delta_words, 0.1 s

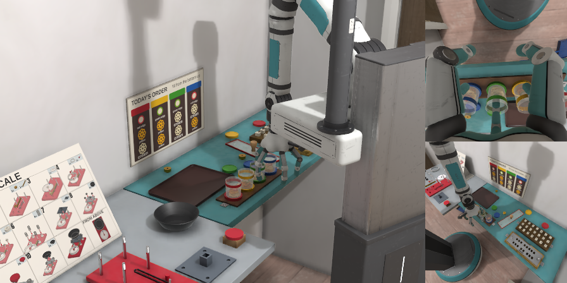R 207 910 1851, 0 100 0, -100 0 5, 119, tips 0 -68 147, 64 -21 147, 40 54 147, -40 55 147, -64 -21 147. Base. Camera 971, 0 40 92, 100 1 0

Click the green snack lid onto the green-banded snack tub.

R right 1 up 18 near 2 tipaway 0 open 1t500500500i500500500m500500500r500500500l500500500
